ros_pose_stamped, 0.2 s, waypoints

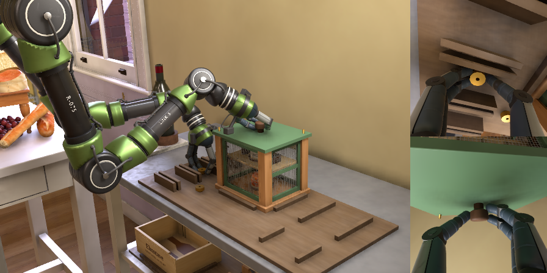R 653 -249 222, 73 17 -66, -23 97 0, 27, tips 0 -22 144, 12 21 146, -12 22 146. L 594 -25 29, 0 0 -100, 25 -97 0, 23, tips 0 21 145, 12 -19 147, -12 -19 147. Base. Camera -236 -1290 688, 52 78 -34, 82 -57 -6
right_pose: {position: {x: 0.6530, y: -0.2489, z: 0.2215}, orientation: {x: -0.103, y: 0.905, z: 0.048, w: 0.410}}
right_gripper: {position: 0.0265}
right_thumb: {thumb_x: 0.0000, thumb_y: -0.0223, thumb_z: 0.1444}
right_index: {index_x: 0.0115, index_y: 0.0210, index_z: 0.1457}
right_middle: {middle_x: -0.0115, middle_y: 0.0217, middle_z: 0.1462}
left_pose: {position: {x: 0.5939, y: -0.0254, z: 0.0291}, orientation: {x: -0.992, y: -0.125, z: 0.002, w: 0.000}}
left_gripper: {position: 0.0230}
left_thumb: {thumb_x: 0.0000, thumb_y: 0.0208, thumb_z: 0.1453}
left_index: {index_x: 0.0115, index_y: -0.0191, index_z: 0.1466}
left_middle: {middle_x: -0.0115, middle_y: -0.0195, middle_z: 0.1470}
base: {forward: 0.0000, left: 0.0000, turn_left: 0.000}

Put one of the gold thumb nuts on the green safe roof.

right_pose: {position: {x: 0.6533, y: -0.2488, z: 0.2213}, orientation: {x: -0.099, y: 0.906, z: 0.047, w: 0.410}}
right_gripper: {position: 0.0311}
right_thumb: {thumb_x: 0.0000, thumb_y: -0.0247, thumb_z: 0.1446}
right_index: {index_x: 0.0115, index_y: 0.0235, index_z: 0.1456}
right_middle: {middle_x: -0.0115, middle_y: 0.0239, middle_z: 0.1461}
left_pose: {position: {x: 0.5944, y: -0.0255, z: 0.0284}, orientation: {x: -0.992, y: -0.125, z: -0.001, w: -0.002}}
left_gripper: {position: 0.0065}
left_thumb: {thumb_x: 0.0000, thumb_y: 0.0148, thumb_z: 0.1443}
left_index: {index_x: 0.0115, index_y: -0.0141, index_z: 0.1456}
left_middle: {middle_x: -0.0115, middle_y: -0.0145, middle_z: 0.1460}
base: {forward: 0.0002, left: -0.0003, turn_left: 0.000}
